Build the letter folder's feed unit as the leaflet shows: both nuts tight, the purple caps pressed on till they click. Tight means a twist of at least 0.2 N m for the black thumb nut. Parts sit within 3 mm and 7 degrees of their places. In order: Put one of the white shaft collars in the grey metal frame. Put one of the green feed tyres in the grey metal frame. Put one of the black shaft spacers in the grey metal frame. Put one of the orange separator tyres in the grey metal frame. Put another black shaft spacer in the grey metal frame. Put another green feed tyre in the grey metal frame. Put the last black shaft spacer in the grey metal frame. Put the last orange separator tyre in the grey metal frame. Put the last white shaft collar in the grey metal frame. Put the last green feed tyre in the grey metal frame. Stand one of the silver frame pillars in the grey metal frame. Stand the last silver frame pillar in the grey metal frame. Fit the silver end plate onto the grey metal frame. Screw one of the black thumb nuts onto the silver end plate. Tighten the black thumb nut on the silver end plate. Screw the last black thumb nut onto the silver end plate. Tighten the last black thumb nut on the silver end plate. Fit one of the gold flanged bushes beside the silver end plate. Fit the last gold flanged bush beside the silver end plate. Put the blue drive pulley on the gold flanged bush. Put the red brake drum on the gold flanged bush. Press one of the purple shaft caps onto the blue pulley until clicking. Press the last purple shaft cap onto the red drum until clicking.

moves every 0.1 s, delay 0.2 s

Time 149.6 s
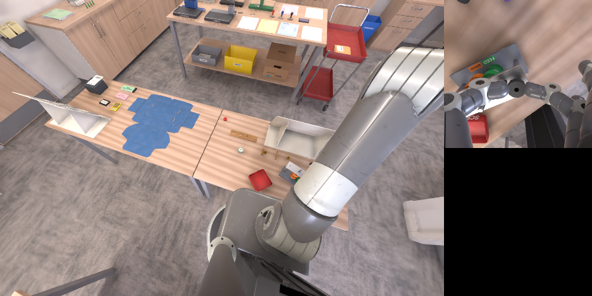C562 R625703308501600497539497408019t500476657i530595676m500518659r470599675e577547306

Rt500509496m500486493
hold
Rt500509496
hold
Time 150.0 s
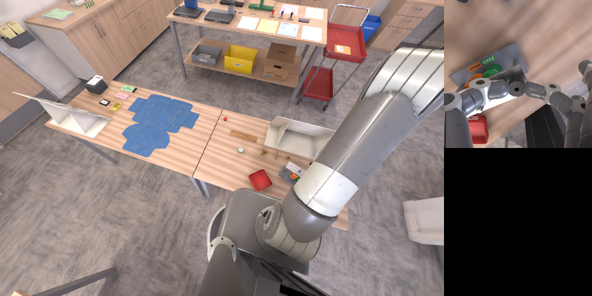C562 R625703307501600497539497408019t500476658i530595676m500518660r470599675e577547306

hold
R500499499t500507497m500488494
R499498499m500489495
R499498500t500506498
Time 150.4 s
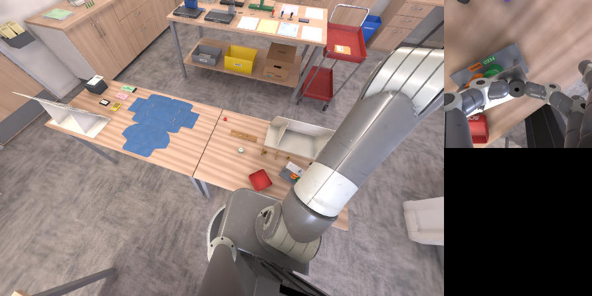C562 R625703307501600497539497408019t500476658i530595676m500518660r470599675e577547306

R500499500m500490496
Rt500505498
Rm500491496
Rm500492496
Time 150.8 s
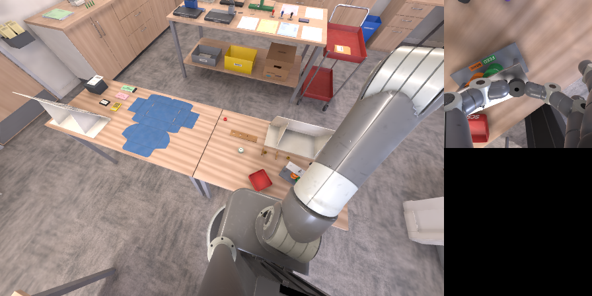C562 R625702307501600497539497408019t500476658i530595676m500519660r470599675e576546306

R500501500t500504498
R500503500
R501504500
R501504500
R500503500t500505498
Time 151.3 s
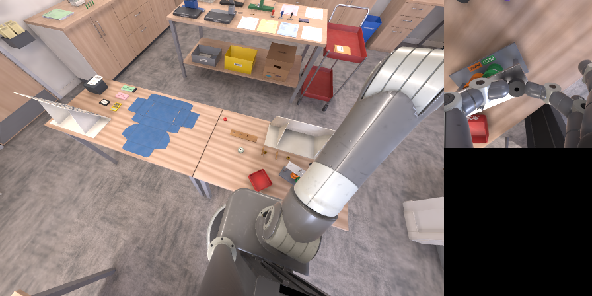C562 R625703307501600497539497408020t500476658i530595676m500519660r470599675e577547306

Rm500491496
Rt500507498m500490496
R500500500t500507497m500489495
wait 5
R501500500501505501500t500506498m500491496
R500500500502512501500t500502499m500496498
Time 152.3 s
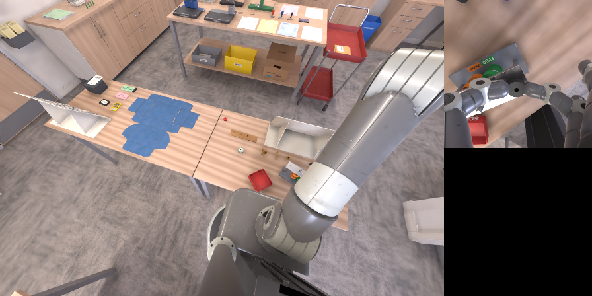C562 R625704307501600497539497408019t500476658i530595676m500518659r470599675e578547306

R500500500502527501500t500499500m500499500
R500500500501542500500t500500499
R499500501500548500500t500501500m500499500
R498501501500549500500
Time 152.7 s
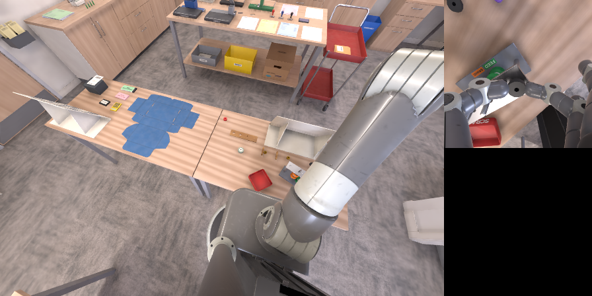C562 R624704307500600500499500400021t500475658i530595676m500519660r470599675e576549309

R499500501500548500500
R500500501500548500500
R500501501500548500500m500498499
R500500501500548500500t500497499m500501499e485513517
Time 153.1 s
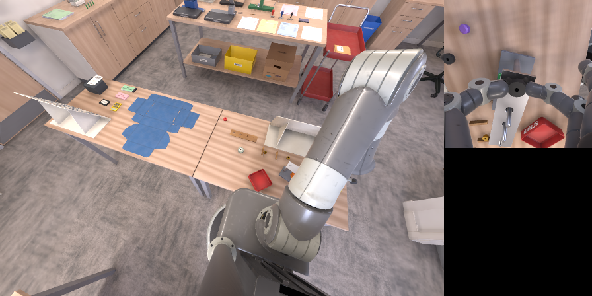C562 R624704308499600500438500422022t500475658i530595676m500520660r470599675e569554318

R500500501500549500500m500502498
R500501501499542500500t500497499
R500500500499504500500t500499500
R500500499500465500500t500501500
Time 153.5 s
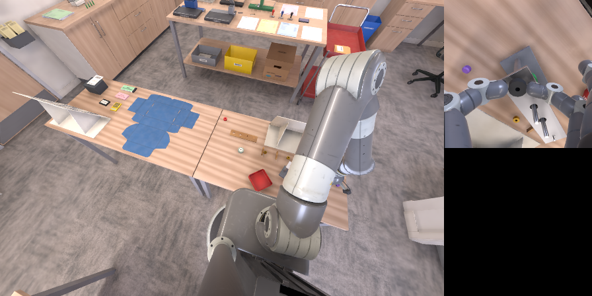C562 R624704308499600501400499492026t500473657i530595676m500522659r470599675e562560325

R501500498500449500500m500500501
R501500499500446500500e519482478
R500500500500446500500i500512494m500502501r500511494
R500499500500447500500t500500501i500517491r500518489
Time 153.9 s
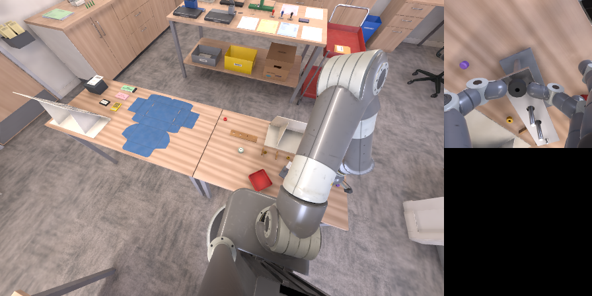C562 R624704308499600500420499440026t500473657i530595676m500522659r470599675e568554318

R501499500500447500500i500516491
R501500500500447500500i500514491r500510492
R500500500500447501500i500512491r500509493
R500500500500455501500t500505500i500511491m500496500r500510491
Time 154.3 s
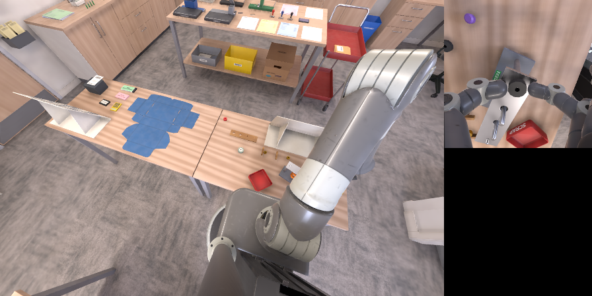C562 R625704307500600499501499400028t500473658i530614666m500524660r470615666e576549309

R500500500501493500500t500505498i500505496m500494498r500508493
R500500500501534500500t500501500i500504497m500498500r500506494
R499500500500552500500t500504498i500499501m500495498r500504496
R499500500500554500500t500509496i500495504m500487494r500499500
